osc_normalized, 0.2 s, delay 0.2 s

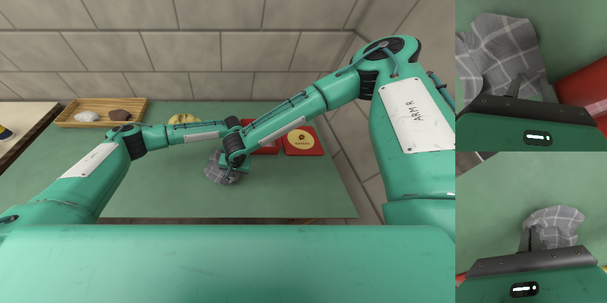R 424 -26 87, 7 -1 -100, 21 98 0, 3. L 552 -33 14, -7 -6 -100, 68 -73 0, 41. Base. Head 0 54. Camera 128 0 665, 58 0 -81, 0 -100 0

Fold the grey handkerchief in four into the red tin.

[0.000, 0.000, 0.000, 0.000, 0.000, 0.000, 0.90, 0.003, -0.001, 0.002, 0.000, 0.000, 0.000, 0.34, 0.000, 0.000, 0.000, 0.000, 0.000]
